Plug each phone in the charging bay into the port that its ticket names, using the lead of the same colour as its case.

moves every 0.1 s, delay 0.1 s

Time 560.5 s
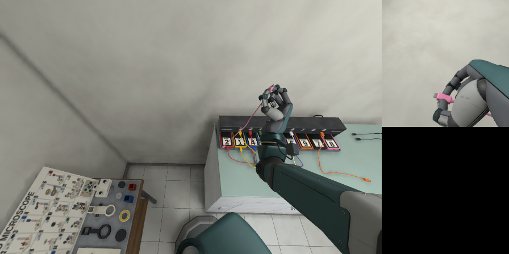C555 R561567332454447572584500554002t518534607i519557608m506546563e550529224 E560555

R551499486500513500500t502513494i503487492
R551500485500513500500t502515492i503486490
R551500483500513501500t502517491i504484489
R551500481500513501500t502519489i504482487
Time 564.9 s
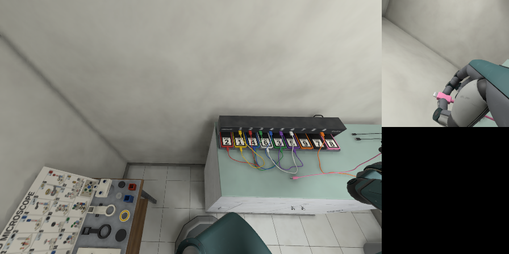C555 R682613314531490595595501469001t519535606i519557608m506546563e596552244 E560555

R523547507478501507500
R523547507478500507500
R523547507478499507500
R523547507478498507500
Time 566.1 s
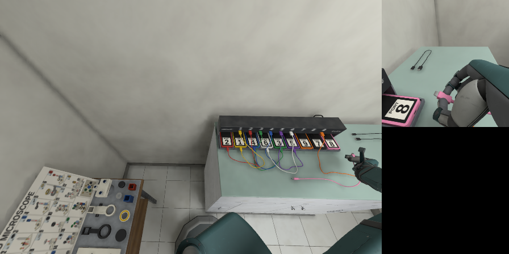C555 R708677326508577564599500487001t519535606i519556607m506546563e616589255 E560555

R507531516489491501500
R504521518494494501500
R502514518498497500500
R501510515500498499500t502518489i503483488
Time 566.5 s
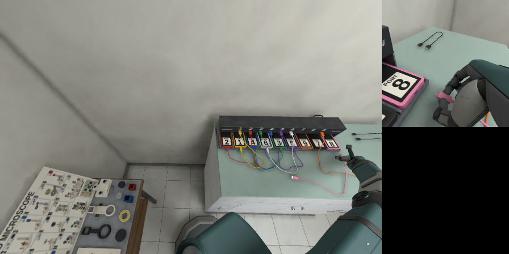C555 R710690332500585552600501499001t519535606i519556607m506546563e617606258 E560555

R500507510t502516491i503484490
R500503505t501512494i502488493m500500499
Rt501508496i502491495
R500500501i502491495
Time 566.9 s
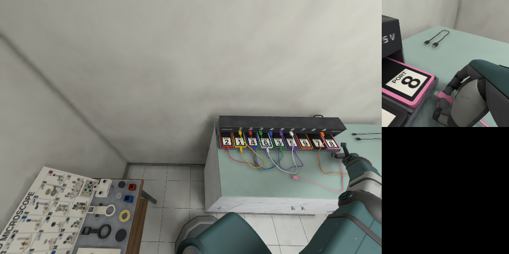C555 R711692336499585552600501500001t519535606i519556607m506546562e617611259 E560555

Rt500509496
R500500500500500500500
hold
hold
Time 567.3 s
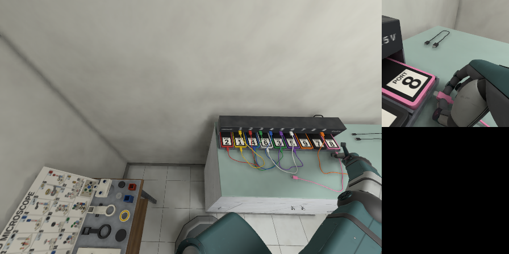C555 R711692336499585552600501500001t519534607i519556607m506545562e617611259 E560555

hold
R501500500
hold
hold
hold
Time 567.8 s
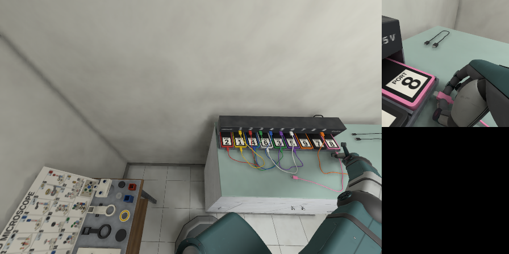C555 R711692336499585552600501500001t519534607i519556607m506545562e617611259 E560555

R501499502497497500500
R501499503493494500500
R501499503492493499500
R501500503492493499500
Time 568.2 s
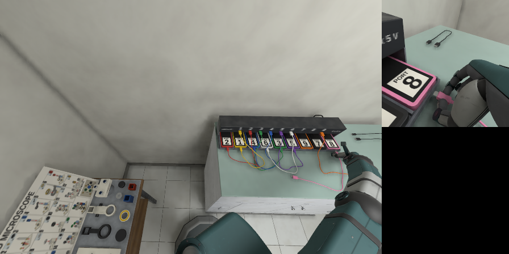C555 R711692337497588547600501506001t519534607i519556607m506545562e617616260 E560555

R502499504492493499500e497546498
R500499502494494500500e494550497
hold
Rt501510495m500500501
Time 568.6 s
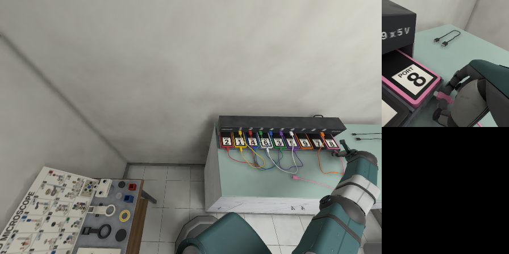C555 R711692337493593537599501515001t519534607i519556607m506545562e615631259 E560555

R500499500
hold
hold
hold
Re501494501
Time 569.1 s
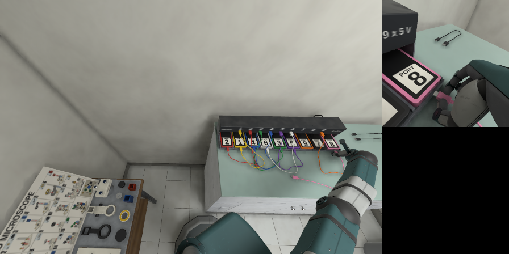C555 R711692337494592538599501515001t519534606i519556607m506546563e615631259 E560555

Re502484502
R499500499e505471503
R498500498
R497498497t501511495i501490495
R498500497t501510495i501491495
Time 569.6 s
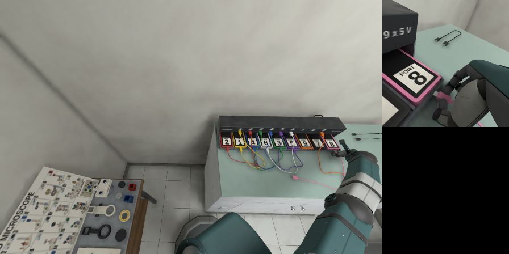C555 R710692337494592538599501515001t519534606i519556607m506546563e617620260 E560555

hold
hold
hold
R500498491501502500500
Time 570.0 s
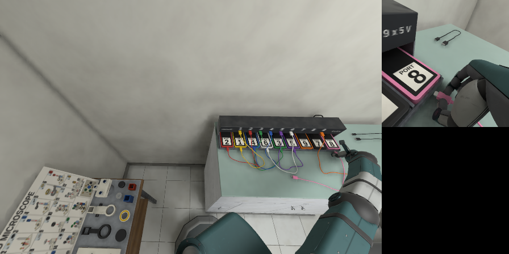C555 R710692336494592538599501515001t519534606i519556608m506546563e617619260 E560555

R499498481502504500500
R499497473503506500500
R498500472503506500500
R499506480502504500500
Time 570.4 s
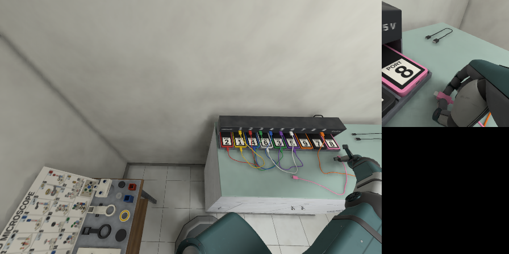C555 R710691327497591542600500507001t519534606i519556608m506546563e618603257 E560555

R500512492501502500500
R501512498
R500509499t500507496i501493496
R500505499t500502499i500498499
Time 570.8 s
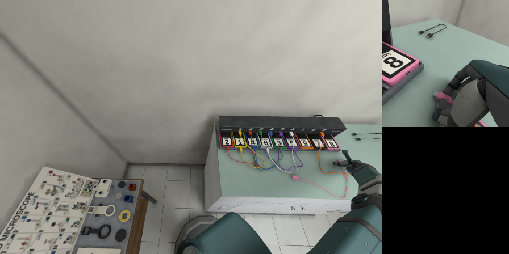C555 R710696325498590543600500506002t519534606i519556608m506546563e619605256 E560555

Rt500499500i500501500
R500502498t500497500i500503500
R500502497501502500500t500499500i500501500
R500502497507506501500t500499500i500501500
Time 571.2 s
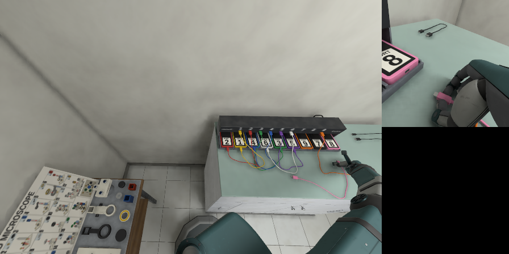C555 R710696324498590543600500505005t519532606i519558607m506546563e619604256 E560555

R500502498512511500500
R500502499515512500500
R499502500516512499500
R499502500517511498500
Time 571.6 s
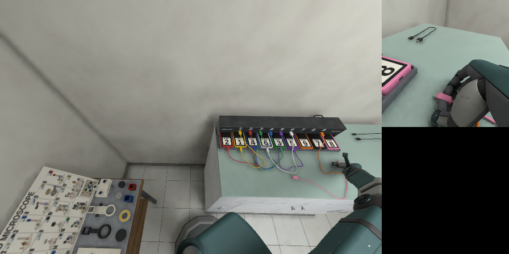C555 R710696324507580560599500489005t519532606i519558607m506546563e619602256 E560555

R499502499516509498500i499501501
R499502499510505499500
hold
R500502500
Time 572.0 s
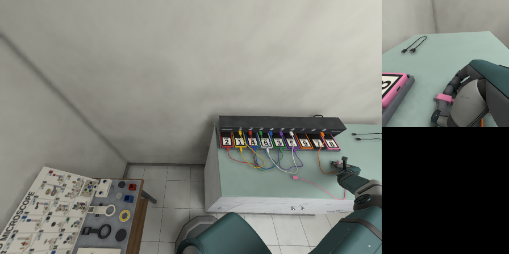C555 R710696325514570570598500481005t519532606i518559607m506546563e619603256 E560555

hold
Rt500498500i499503501
hold
Rt500499500
R500502499500500500500t500501500i499503501
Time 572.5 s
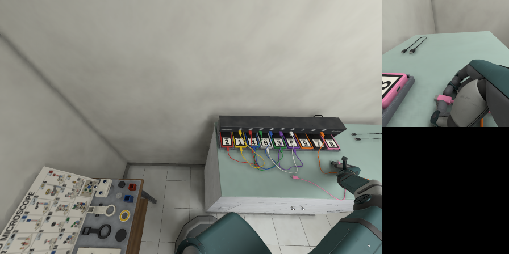C555 R711696325514570570598500481008t519530606i518559607m506546563e619603256 E560555

R499502497t498505500i500497501m500498512
Rt498505500i500496501
Rt499505500i501495500
Rt500503498i501496498m500500502
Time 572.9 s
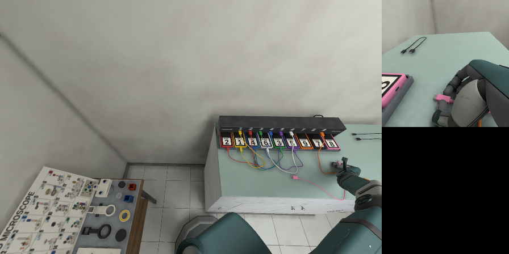C555 R710696324514569570598499481002t518533607i518558609m507543573e619602256 E560555

Rt501511494i502489493m500500498
Rt502518489i504482488m500500497
Rt502521487i504481486m500500497
R500498500m500500497
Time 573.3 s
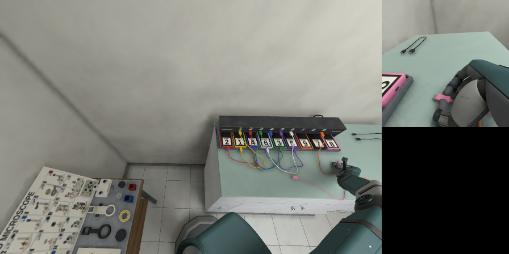C555 R710696324514570570598499481001t518534606i518557608m507543571e619602255 E560555

R500492500i504480486m500500497
R501484501t502519488i504481487m500500497
R500480500t501515491i502485490m500500497
R500479500t500511494i502488493m500500497
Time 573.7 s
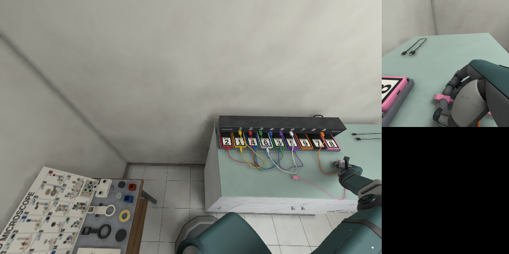C555 R710691324514570570598500480001t518535606i519558608m507543567e618598255 E560555

R500481500t500509495i501490494m500500497
R500488500m500500497
Rt501510495i502490494m500501498
R500499500
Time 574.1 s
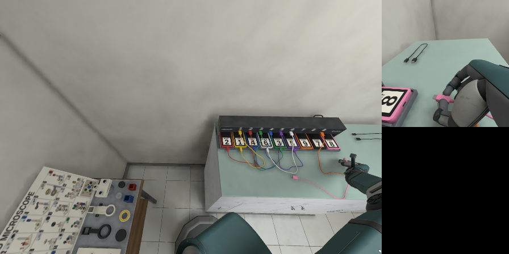C555 R710685324514570570598500480001t518535606i518558608m507543564e618593254 E560555

hold
R500500502
R499503511497496499500
R498506520494493498500
R499508521496494498500
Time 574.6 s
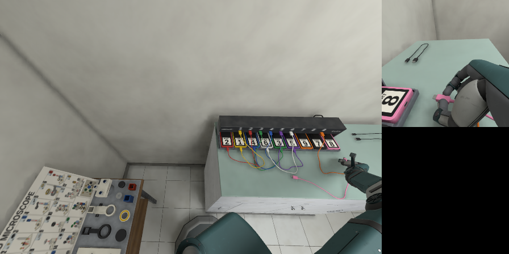C555 R710686327513572569599498484001t518535606i518558608m507544563e617596256 E560555

R500510518499497499500
R500510515500498500500
R500509514
R500505509
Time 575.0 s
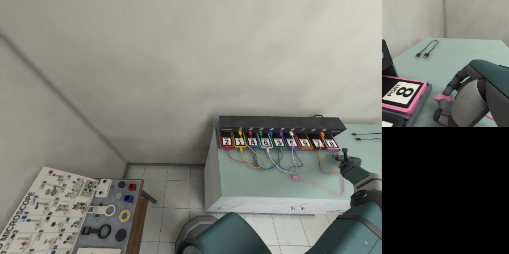C555 R710690334510573567599497489001t518535606i518558608m507544563e617604259 E560555

hold
hold
R500500500500500499500
hold
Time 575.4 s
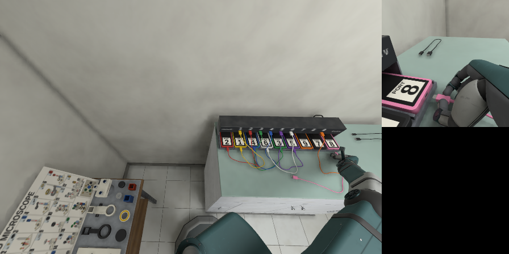C555 R710691336510573568599497489001t518535606i518558608m507544563e617605259 E560555

R500500500500500500500
R500500500
R500500503499500501500
R500500506499499502500
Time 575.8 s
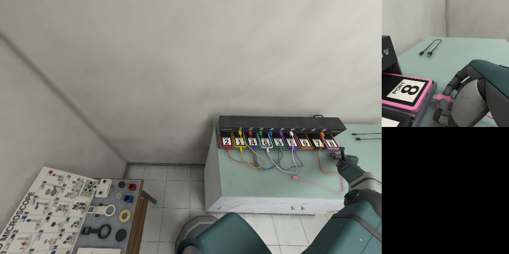C555 R710691336510573568599497490001t518535606i518558608m507544563e617606259 E560555

R500500507
R500499506
R500499504
R501499504500499500500
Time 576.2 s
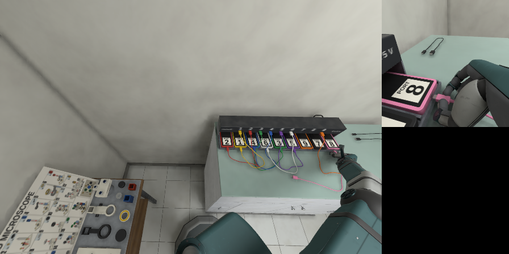C555 R710691339508574567600498490001t518535606i518558608m507544563e616608260 E560555

R501500504
R500500504
Rt502512494i503488493m500501500
Rt502514492i503486491
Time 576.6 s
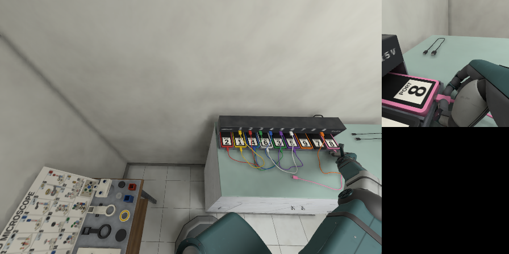C555 R710691340507574567600498491001t517535606i519558608m507544563e616609261 E560555

R500501502t502515492i501484490
Rt503517490i499483489
Rt503519488i502480486
Rt504520487i504479485
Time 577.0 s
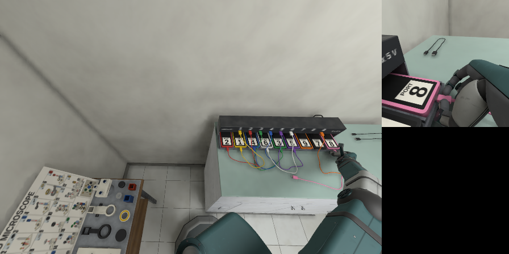C555 R710691340507574567600498491001t516535606i519558609m507545563e616609261 E560555

R500501501
R499501502t504520488i504480486
R499501503
R499501504
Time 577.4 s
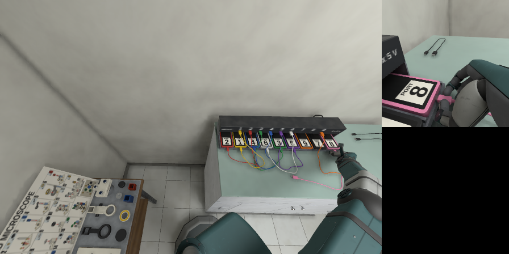C555 R710691341507574567600498491001t516535606i518558609m507545563e616609261 E560555

R499502506499499500500
R500502507
R500501507
R499501507
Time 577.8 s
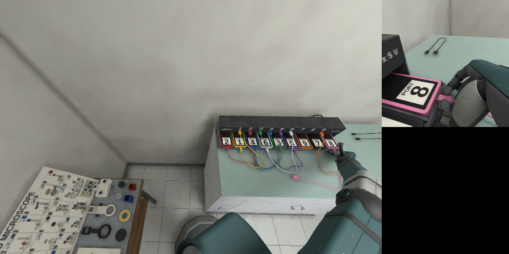C555 R710691342507574567600498492001t515535606i518558609m507545563e616611261 E560555

R499501507500499500500
hold
hold
R498501503
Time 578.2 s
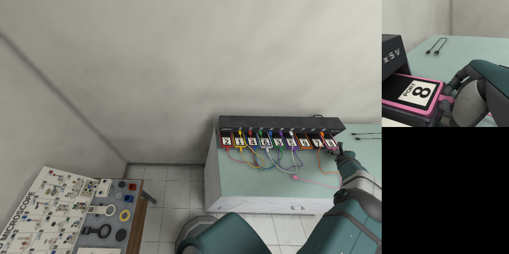C555 R710691343507574567600498492001t515535606i518558609m507545563e616612262 E560555

R498500501500500500500t504514492i503484490
R499501501t501505498i501494497
Rt499499500i499501500
Rt499497500i499503500
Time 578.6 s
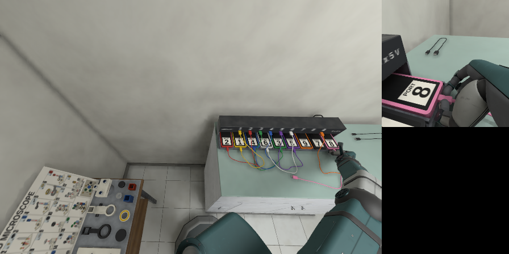C555 R710691342507574567600499492001t515535606i519558609m507545563e616611261 E560555

R499501501t499494501i499505500
Rt501491501i499508499m500499505
Rt502495501m500500506
R501500498t502498500i500503499m500500506
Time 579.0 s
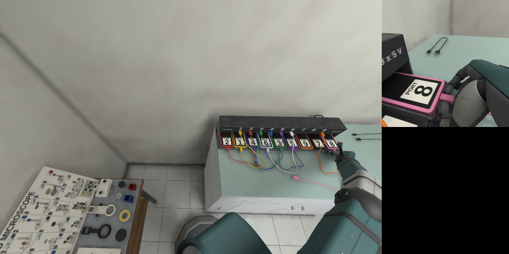C555 R710691342507574567600498492012t515528607i517566608m507544566e616611261 E560555

R501498497i500499500m500500505
R500490491500501500500i500499500m500499505
R499479483500502500500t501500500i500499500
R499473480500502500500
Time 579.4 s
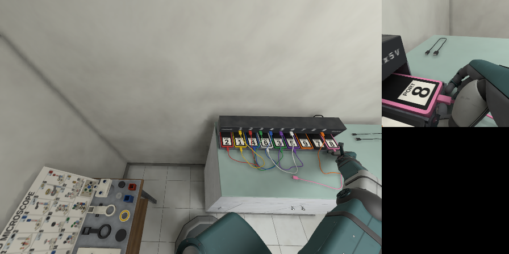C555 R710688339507574567600498491013t517527606i517566608m507544573e616604259 E560555

R499474482500502500500
R499484490
hold
hold
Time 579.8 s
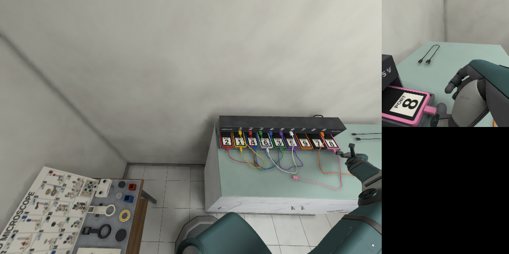C555 R710680333509574567599498488013t517527607i517566608m507544574e616594258 E560555

R500500500
hold
Rt513507502i500508503m499500507
Rt535523500i500534510m498510532
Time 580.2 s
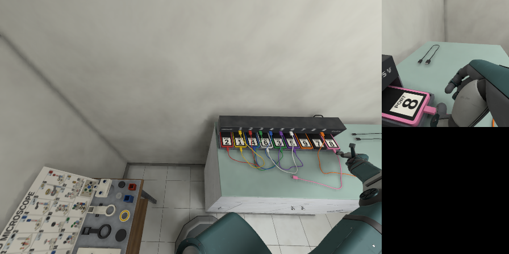C555 R710680333509574567599498489012t521529607i517568609m506543576e616594258 E560555

Rt545541489i502557502m497553550
Rt534553475i506563484m498597527
Rt507554467i509541480m500595492
Rt490539474i507516489m501556476
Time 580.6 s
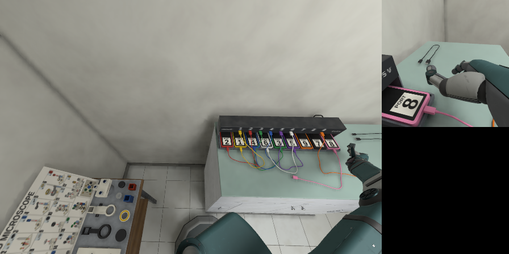C555 R710680333509574567599498489037t570584586i522638602m503634618e616594258 E560555

Rt488519486i504503497m501512491
Rt493503501i502496504m500491507
Rt495492511i502489510m500449522
Rt491485517i502477518m501405497
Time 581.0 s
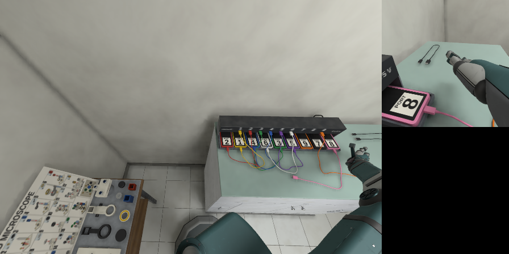C555 R710680333509574567599498489018t556600579i527636604m504630619e616594257 E560555

Rt482481516i502475517m501409455
Rt481485509i501482510m500448442
Rt485493501i500491504
Rt493497499
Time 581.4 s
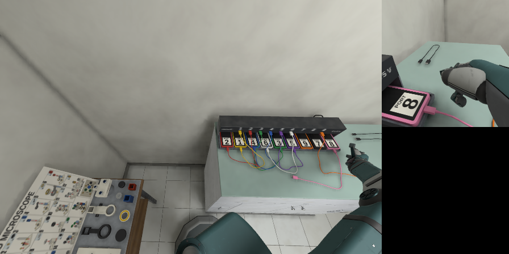C555 R710680333509574567599498489000t535582593i529611621m505540571e616594257 E560555

Rt498496502m500500493
R498500499499500500500m500501495
R487500493496497499500t501497502
R474499486493494497500t500499500
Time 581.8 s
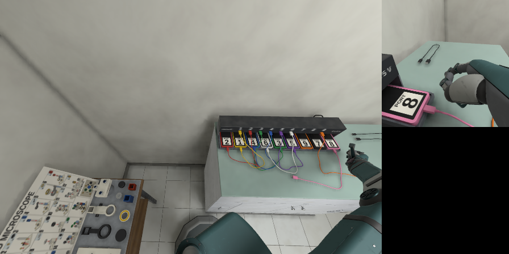C555 R707680332508576565599498490000t533578595i529610621m505540564e615592257 E560555

R461498480489491496500
R452498476487488496500
R447498475486487495500
R446498474485486495500
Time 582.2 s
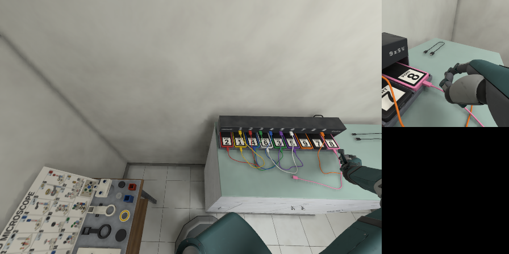C555 R689679322505585552599490507000t533578594i529610621m505540564e609575254 E560555

R446498474485486496500
R447499475485486496500
R446499475486485496500
R446499475486484496500
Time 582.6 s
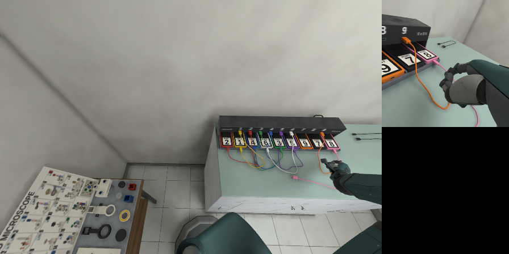C555 R666679310503594534595486529000t533578594i529610621m505540564e601561251 E560555

R446499475486484496500
R446499475486484496500
R446499475487483496500
R448499476487483495500
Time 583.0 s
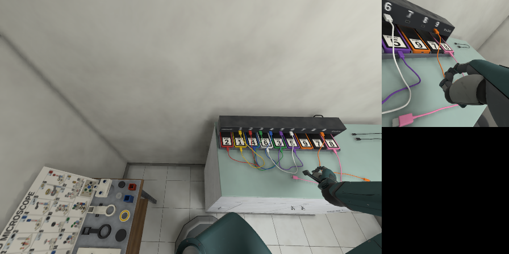C555 R644679298504599517584488553000t533578594i529610621m505540564e592551247 E560555

R457499480489485496500
R468499486492489498500
R483500493
R494501498498498500500
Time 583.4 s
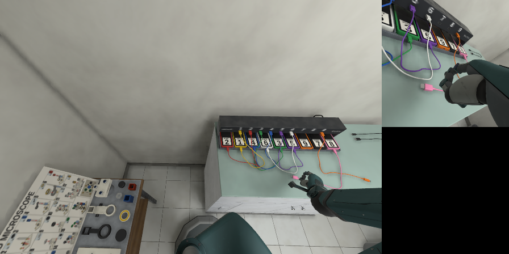C555 R631678291507600506574491567000t533578594i529610621m505540564e586546245 E560555

R499500501
hold
hold
hold
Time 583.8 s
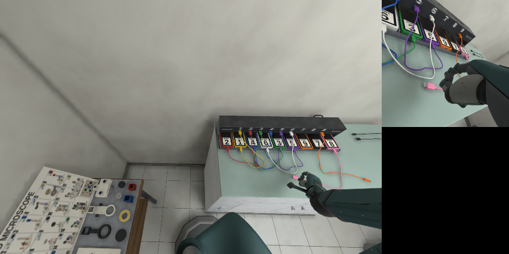C555 R630678291507600506573491567000t533578594i529610621m505540564e586546245 E560555

R500510500
R500520500
R500526501
R500526501
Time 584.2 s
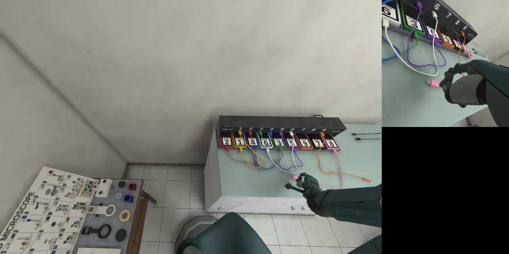C555 R630685291506600506573491567000t533578594i529610621m505540564e590551249 E560555

R499521500
R499515499
R500510500
R499508499
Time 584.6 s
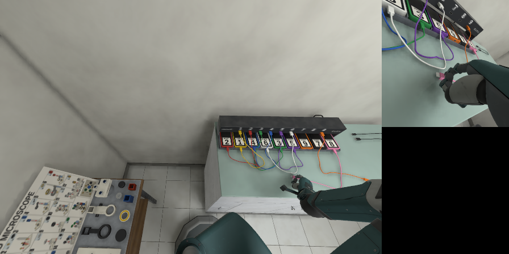C555 R630692291506600506573491567000t533578594i529610621m505540564e594556253 E560555

R496504493500501500500
R492503486i500499501
R491502482499502501500i500496502
R490501481499502501500
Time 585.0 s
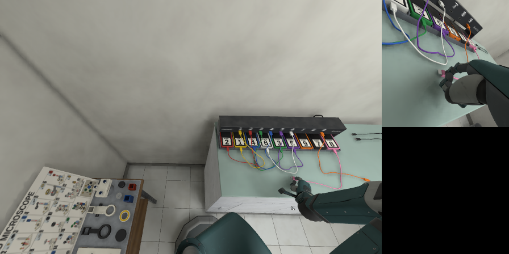C555 R628693287507600506574491566000t533578594i529615619m505540564e595556252 E560555

R491501481499502501500
R492499482499502500500i499494502
R495487488i499494502
R498473494i499495502
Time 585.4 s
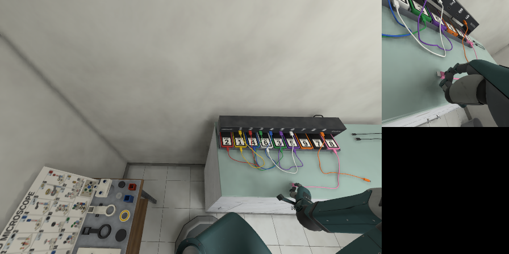C555 R624691280507600506576491565000t533578594i529609622m505540564e593553249 E560555

R499465498i500499500
R499467499i500502499
R500479500
hold
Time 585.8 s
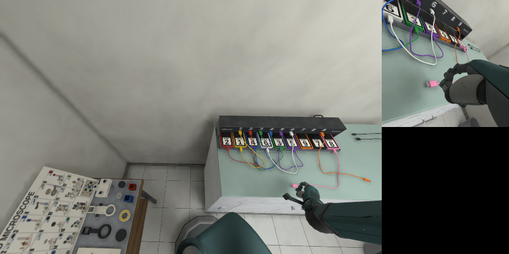C555 R624678280507600506576491565000t533578594i529609622m505540564e585543242 E560555

Ri500501500
hold
hold
Rt499493508i498500500m500500501
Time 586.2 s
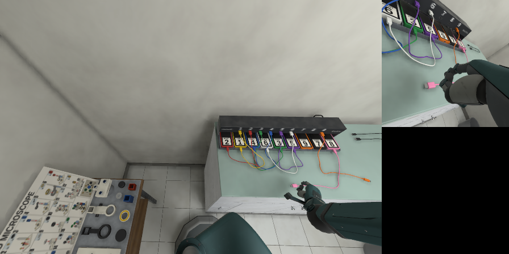C555 R624678280507600505576491565000t533578594i529610621m505540564e584543241 E560555

Rt497472524i494498501m501501503
Rt491444531i491497502m501501506
Rt485423520i490496502m501502508
Rt486440506i493497501m500502507
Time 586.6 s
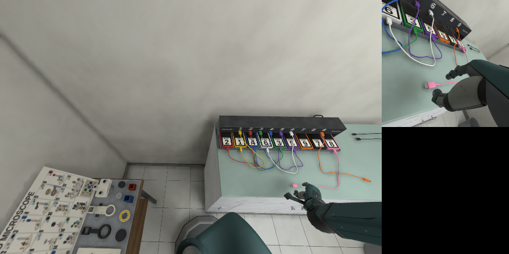C555 R624678280507600505576491565035t525525627i519608623m506541570e584543241 E560555

Rt490463496
Rm500501502
hold
hold
